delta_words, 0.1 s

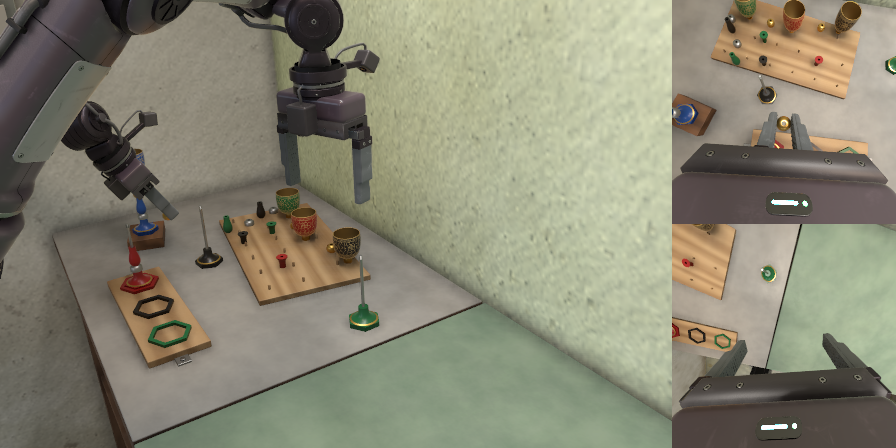R -31 295 773, 0 100 0, 76 0 -65, 110. L -332 433 1051, 44 85 28, 54 0 -84, 19. Base. Camera 1406, -3 42 91, 100 6 0

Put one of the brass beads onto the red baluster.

L left 44 up 14 near 13 ccw 2 close 5 B500500500
